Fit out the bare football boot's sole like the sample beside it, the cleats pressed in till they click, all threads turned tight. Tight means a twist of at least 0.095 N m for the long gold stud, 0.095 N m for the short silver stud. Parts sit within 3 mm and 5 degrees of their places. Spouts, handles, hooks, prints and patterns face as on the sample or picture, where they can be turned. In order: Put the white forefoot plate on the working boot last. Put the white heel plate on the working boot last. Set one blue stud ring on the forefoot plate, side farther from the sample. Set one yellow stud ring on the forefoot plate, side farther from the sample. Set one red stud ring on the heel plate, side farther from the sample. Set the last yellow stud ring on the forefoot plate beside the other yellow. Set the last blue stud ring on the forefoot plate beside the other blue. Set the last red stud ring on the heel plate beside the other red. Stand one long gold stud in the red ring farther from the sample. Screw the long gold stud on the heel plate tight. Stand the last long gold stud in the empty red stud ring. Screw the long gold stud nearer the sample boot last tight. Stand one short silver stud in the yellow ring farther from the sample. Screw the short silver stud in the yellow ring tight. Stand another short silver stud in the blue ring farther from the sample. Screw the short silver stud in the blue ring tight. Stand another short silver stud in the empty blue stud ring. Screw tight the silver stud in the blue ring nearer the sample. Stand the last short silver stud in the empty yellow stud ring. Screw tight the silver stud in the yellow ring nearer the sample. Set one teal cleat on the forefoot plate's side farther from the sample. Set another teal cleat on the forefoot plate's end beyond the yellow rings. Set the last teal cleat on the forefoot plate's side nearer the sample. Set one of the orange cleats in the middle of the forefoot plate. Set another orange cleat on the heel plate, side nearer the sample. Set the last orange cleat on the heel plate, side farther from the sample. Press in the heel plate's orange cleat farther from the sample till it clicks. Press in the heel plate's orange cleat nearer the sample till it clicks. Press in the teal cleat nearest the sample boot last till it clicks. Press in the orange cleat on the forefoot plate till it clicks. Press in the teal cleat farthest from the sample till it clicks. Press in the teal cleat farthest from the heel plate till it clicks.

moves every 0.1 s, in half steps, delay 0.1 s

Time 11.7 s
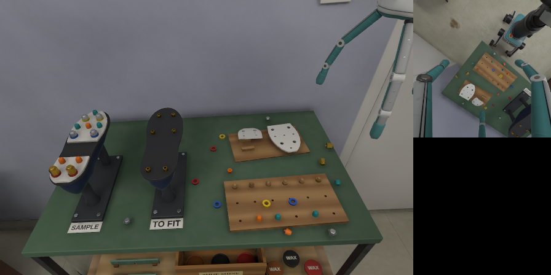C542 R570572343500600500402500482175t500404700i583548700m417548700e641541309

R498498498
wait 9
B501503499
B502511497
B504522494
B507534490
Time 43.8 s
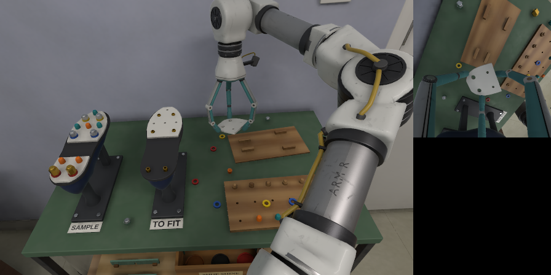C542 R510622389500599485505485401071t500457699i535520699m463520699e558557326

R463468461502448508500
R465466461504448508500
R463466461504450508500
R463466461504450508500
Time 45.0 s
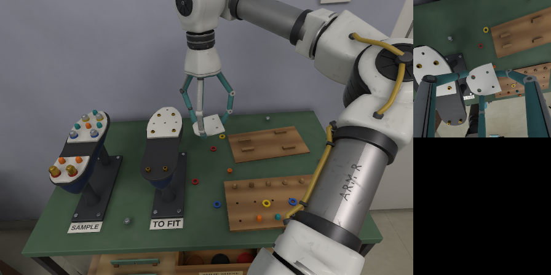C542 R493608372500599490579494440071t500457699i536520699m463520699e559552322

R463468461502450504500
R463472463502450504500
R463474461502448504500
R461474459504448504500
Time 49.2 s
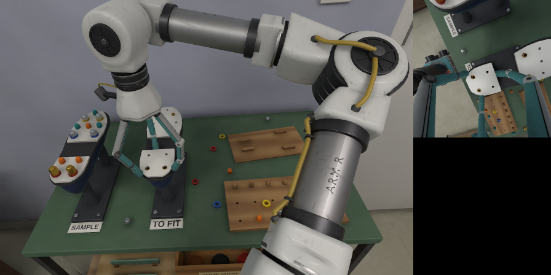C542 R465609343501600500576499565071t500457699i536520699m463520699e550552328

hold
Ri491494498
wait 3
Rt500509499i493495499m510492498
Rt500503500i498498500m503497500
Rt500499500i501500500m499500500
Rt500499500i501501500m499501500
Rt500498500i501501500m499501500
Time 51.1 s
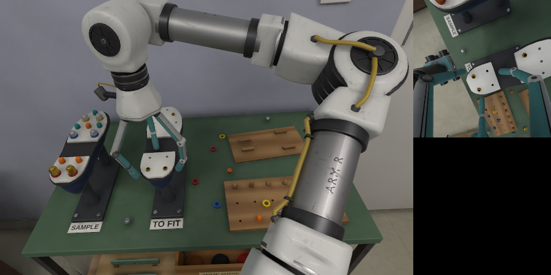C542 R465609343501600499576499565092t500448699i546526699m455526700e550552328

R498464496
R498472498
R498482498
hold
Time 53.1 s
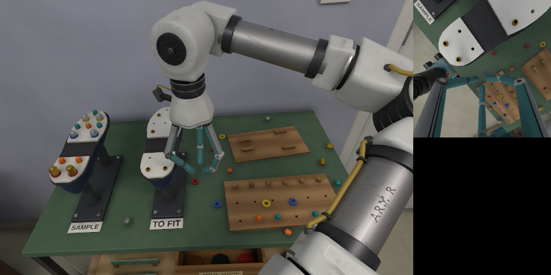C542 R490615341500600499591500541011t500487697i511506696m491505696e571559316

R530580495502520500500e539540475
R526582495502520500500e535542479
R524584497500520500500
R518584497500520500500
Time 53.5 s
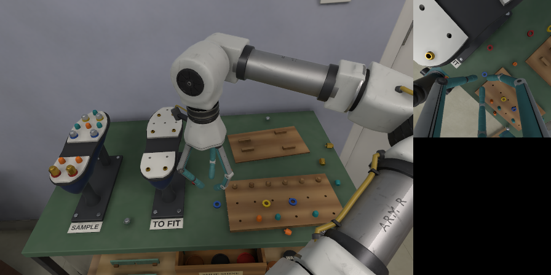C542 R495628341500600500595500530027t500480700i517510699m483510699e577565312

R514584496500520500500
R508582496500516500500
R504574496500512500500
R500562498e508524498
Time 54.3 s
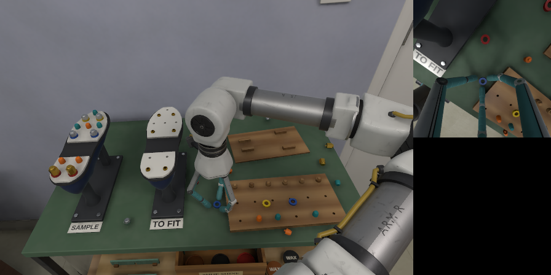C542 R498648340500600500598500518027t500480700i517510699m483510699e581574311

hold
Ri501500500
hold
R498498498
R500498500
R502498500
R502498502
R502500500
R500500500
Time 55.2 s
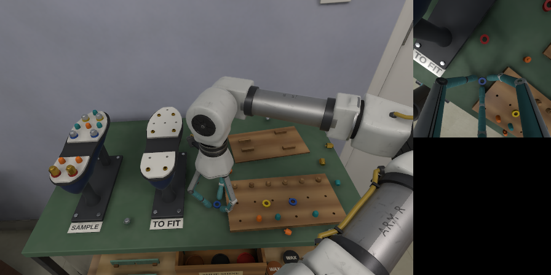C542 R498648341500600499598500518027t500480700i517510699m483510699e581575311

R500500498502500500500
hold
hold
R498500500
hold
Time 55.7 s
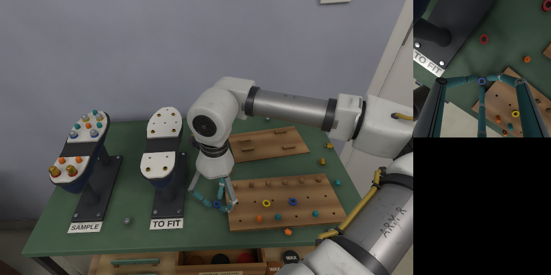C542 R498648341500600500598500518027t500480700i517510699m483509699e581575310

Rt500503500i498499500m502500500
Rt500505500i496498500m504498500
Rt500505500
R498498498t500505500i496498500m504498500
Rt500505500i496498500m504498500
Rt500505500i496498500m504498500
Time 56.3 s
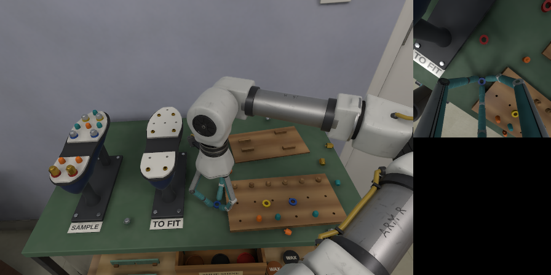C542 R498648341500600500598500518018t500485700i513508699m486508699e581575310

Rt500502499i499499499m502499499
Rt500506497i493496497m507496497
R498500498t500507497i492495496m509495496
Ri492495497m508495497
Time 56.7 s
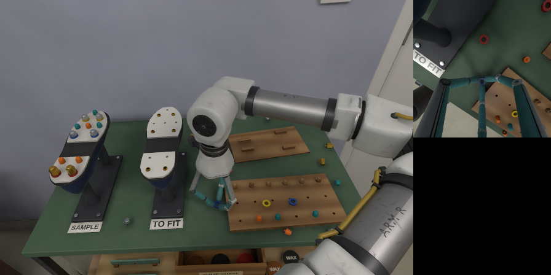C542 R498648341500600500598500518014t500487699i512507699m488507699e581575310

hold
Ri493496498m508495498
Rt500507498i492495498m509495497
Rt500508498i491495497m509494497
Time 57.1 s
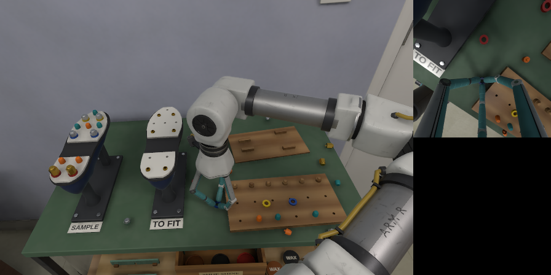C542 R498648341500600500598500518009t500489698i509506698m491506698e581575310

Rt500507498i490494496m510494496
R498488500t500508497i488493495m512493495
R498470500t500509497
R494440504
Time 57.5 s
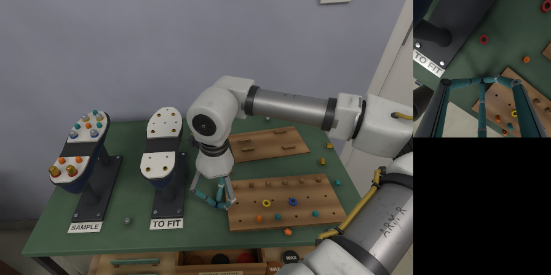C542 R498648341500600500598500518008t500490698i509505698m491505698e581575310

R488412510
R481390517e480454507
R477378523
R471372529
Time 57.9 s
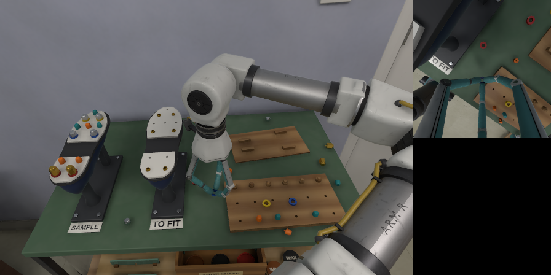C542 R497634343500600500598500518008t500491698i509505698m491506698e580570311

R465374535
R456382547e447448532
R446392558e435448540
R436408570500498500500e422452547
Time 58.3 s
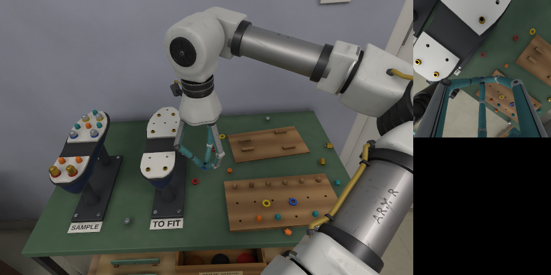C542 R491615349500600500598500518008t500491698i509505698m491506698e573561315

R427424582e414460553
R421444585e408468555
R421462587e408474551
R431484576
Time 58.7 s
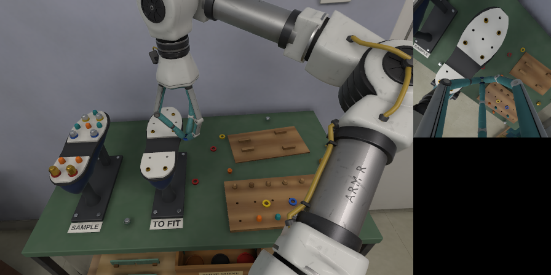C542 R480603362500600499598500519008t500491698i509505698m491506698e559553323

R450504554
R471516531
hold
hold
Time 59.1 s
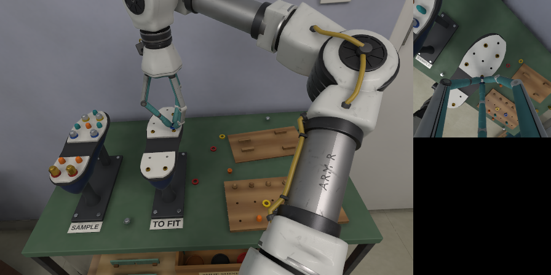C542 R472604371500600500598500519008t500491698i509505698m491506698e548552329

hold
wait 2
R498500500
R496502500500502500500
R496506500
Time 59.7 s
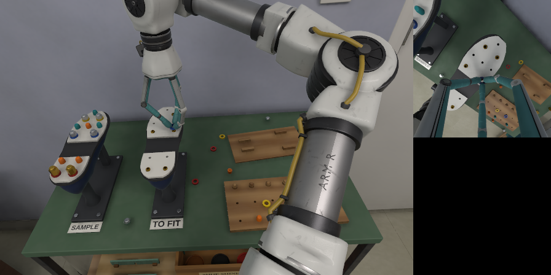C542 R472605372500600500598500519008t500491698i509505698m491506698e548552329

R496508498
R498510498
R498510496
hold
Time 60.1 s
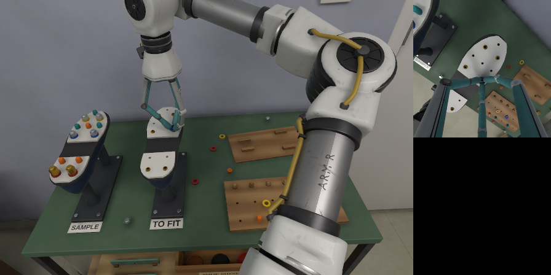C542 R472606372500600500598500518008t500491698i509505698m491506698e548553330

hold
hold
R498498498
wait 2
Rt500507498i490494496m510494496
Rt500500499i497498498m503498498
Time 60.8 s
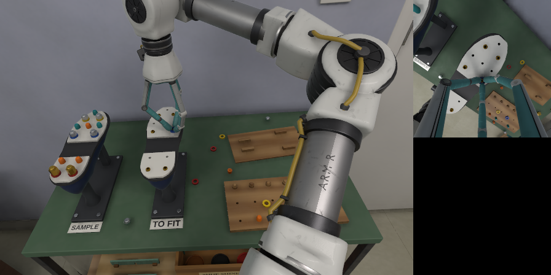C542 R472607372500600500598500518008t500491698i509505698m491506698e549553330

Rt500492501i505503501m494503501
Rt500490502i508505502m491504502
Rt500491502i509505502
Ri504503501
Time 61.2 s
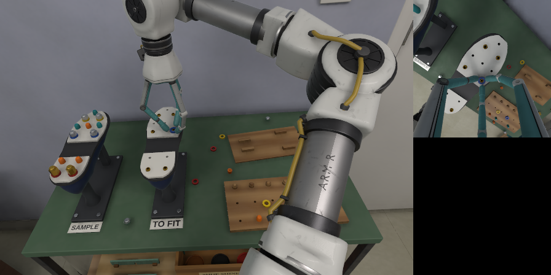C542 R472607372500600500598500518023t500482699i515509699m485509699e549553330

Rt500499500i501501500m499501500
hold
R500486500
R502462502
R517448521
R540450547
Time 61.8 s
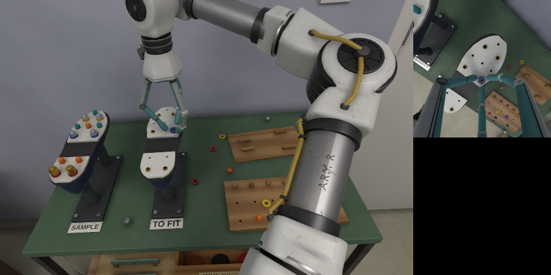C542 R472605372500600500598500518027t500480700i517510700m483510700e548553330

R564482570
R575526585
R575566583
R569592578e526552511
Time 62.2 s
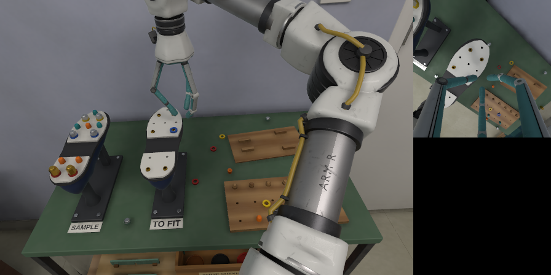C542 R480601381499600500598501518027t500480700i517510700m483510700e549553329

R565604574e524554511
R564610572e522556511
R562612570
R562616568
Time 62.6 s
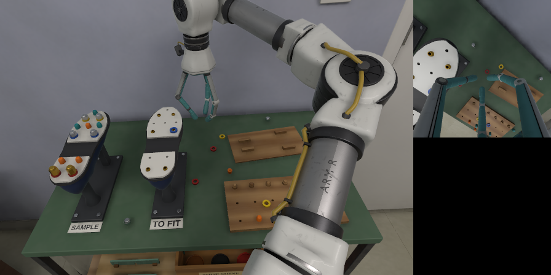C542 R492617394499600499598501518027t500480700i517510700m483510700e553561331

R556616562
R548614554
R537602539
R521584523
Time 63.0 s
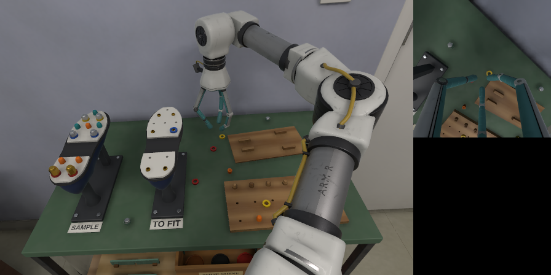C542 R501636405499600499598501518027t500480700i517510700m483510700e555571333

R510558510
R502532502
hold
R498502498
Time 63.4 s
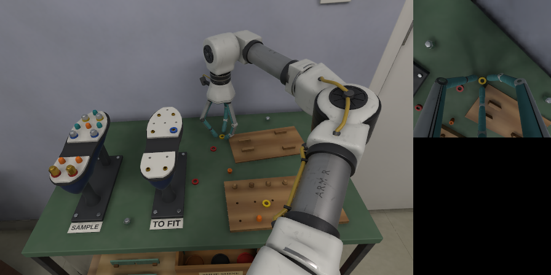C542 R504647408500600500598500518027t500480700i517510700m483510700e555576334

hold
hold
Rt500506500i495497500m505497500
hold
Rt500506500i495497500m505497500
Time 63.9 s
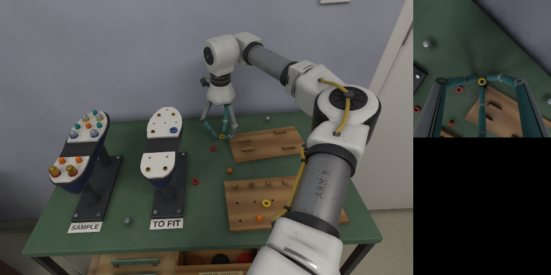C542 R504648408500600500598500518025t500482700i516509700m484509700e556577334

Rt500506500i495497500m505497500
Rt500502500i495497500m505497500
R498498498t500504498i494496497m506496497
R498500498t500507497i491495496m509495496
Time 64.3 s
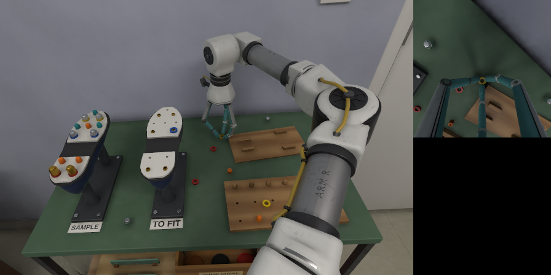C542 R504648408500600500598500518014t500487700i511507700m488507701e556577334

hold
Rt500508498i491495497m509495497
Ri490494496m510494496
Rt500509497i489493495m511493495
Rt500510497i487492495m513493495
Rt500511496i486492494m514492494
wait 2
R496476496
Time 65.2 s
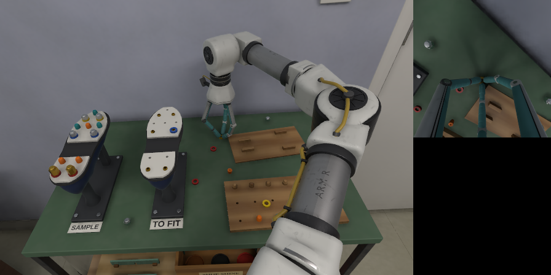C542 R504648408499600500598501518007t500490699i509505699m491505699e556577334

R490452494
R477418485
R461394477
R449380470
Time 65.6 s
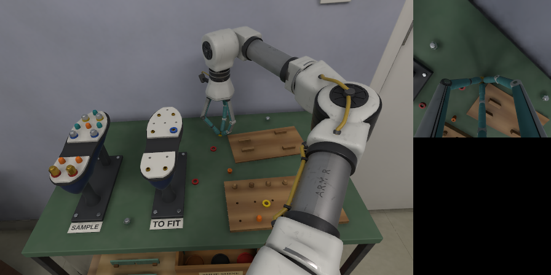C542 R503642407500600500598501518007t500491699i508506699m491505699e555574334

R439376464
R433374462
R427378457
R420384453498500498500e450442500
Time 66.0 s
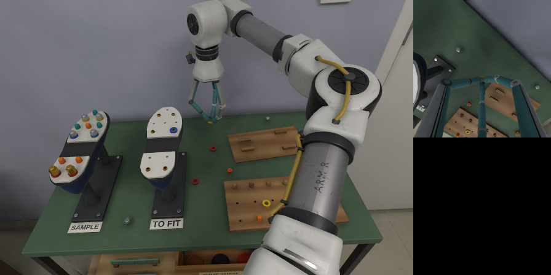C542 R495624403500600500598500518007t500491699i508506699m491505699e551566334

R412394449
R404412445
R404434445
R422470453500500500500
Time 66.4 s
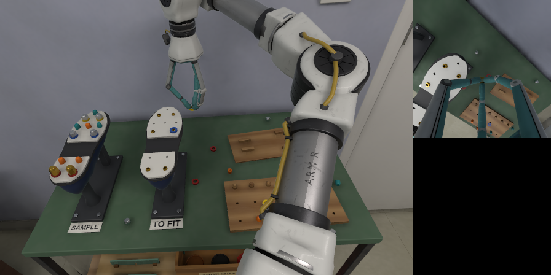C542 R481606395500600500598500518007t500491699i508506699m491505699e542556334

R443500466
R469512481
hold
R494504496
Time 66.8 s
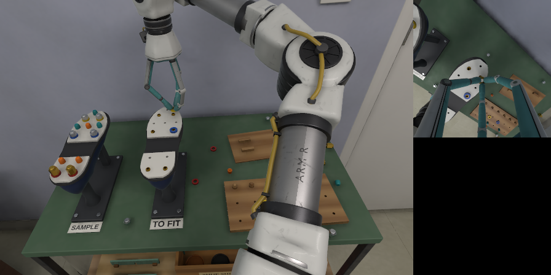C542 R471604389501600500598499518007t500491699i508506699m491505699e538554335

hold
hold
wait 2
R498500498500500502500
R498504500
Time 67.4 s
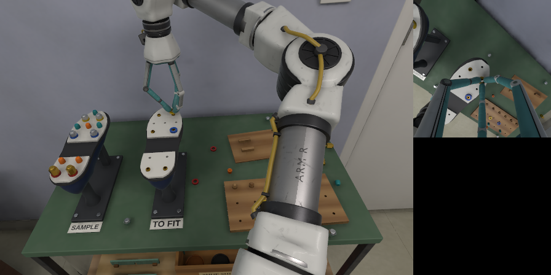C542 R470605389500600500598500518007t500491699i508506699m491505699e538554335

R498506500
R498508498
R498508498
R498508498
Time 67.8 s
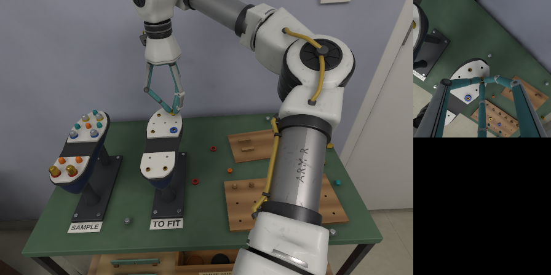C542 R470606389499600499598501518007t500491699i508506699m491505699e538555336

hold
hold
hold
hold
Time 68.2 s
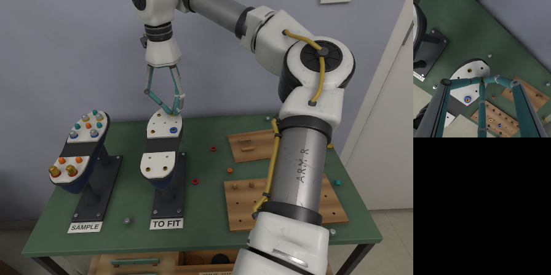C542 R470607389499600499598501518007t500491699i508506699m491505699e539556336

Rt500509497i488492495m513493495
Rt500501499i496497498m504498498
Rt500493500i505502500m495503500
Rt500490501i509504501m492505501
Rt500491501i510505501m491505501
Rt500496501i505503501
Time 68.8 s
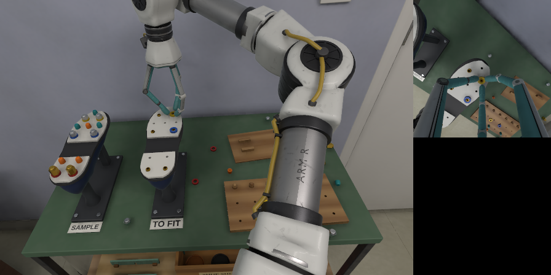C542 R470607389499600499598501518022t500482699i515508699m485509699e539556336

Rm499501500
hold
R502488498
R510470498
R532468503
R566486508
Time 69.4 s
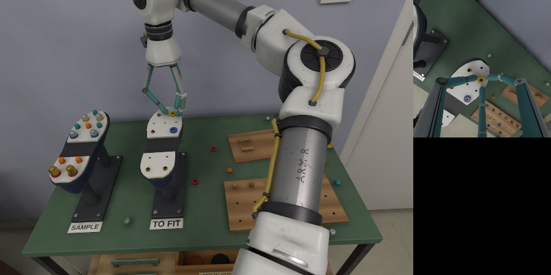C542 R471606390499600499598501518028t500480700i518510700m483510699e539555335

R592522513
R606558514e579538479
R596586513500500498500e573546483
R578606509e567554484
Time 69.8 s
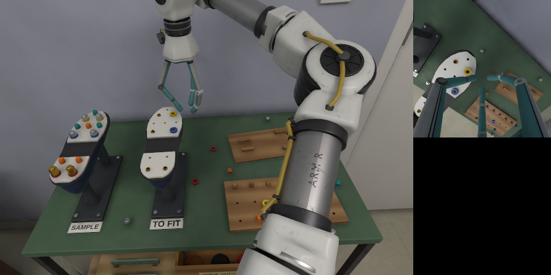C542 R483607391499600500598501518028t500480700i518510700m483510699e547557333

R556620506e554558490
R540630503
R526630503
R514626500
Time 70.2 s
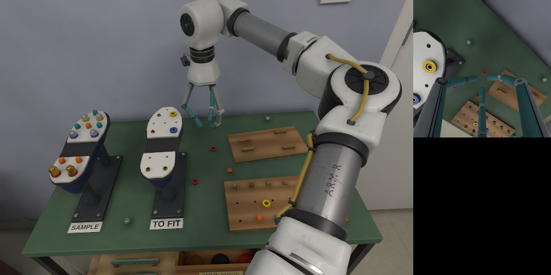C542 R494625393500600500598500518028t500480700i518510700m483510699e556565330

R506610498
R502586498
R500558496
R498530498
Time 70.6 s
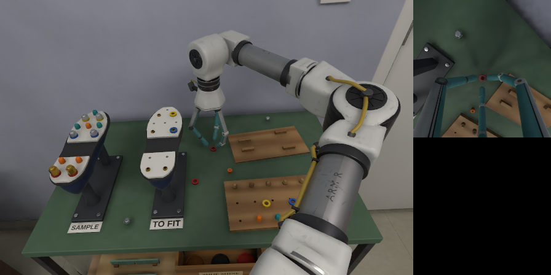C542 R496644393500600499598500518028t500480700i518510700m483510699e560574331

hold
hold
hold
R498496500502500500500
